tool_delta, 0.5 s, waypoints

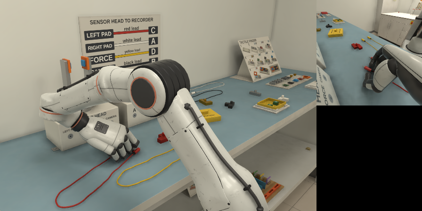R -138 488 859, 15 85 50, 96 -1 -29, 15, tips 24 41 154, 25 92 156, 9 62 106, -14 57 94, -30 56 85. Base. Camera 488, 0 35 94, 100 1 0

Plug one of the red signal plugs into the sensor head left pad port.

R499500503500500500501t500500500i500500500m500500500r500500500l500500500 B500500500
